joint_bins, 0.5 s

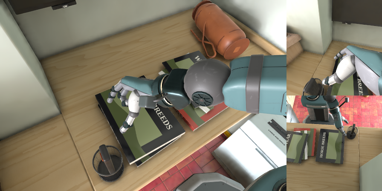R joints -30 -3 120 17 53, 485 292 218, 3 57 -82, 98 -16 -7, 53, tips 15 0 124, 16 93 125, 6 43 74. Torso joints 487. Camera 274 377 614, 45 -35 -82, -56 -83 4

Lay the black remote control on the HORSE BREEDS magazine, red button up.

105 125 143 113 154 142 128 128 128 128 128 128 128 128 128 128
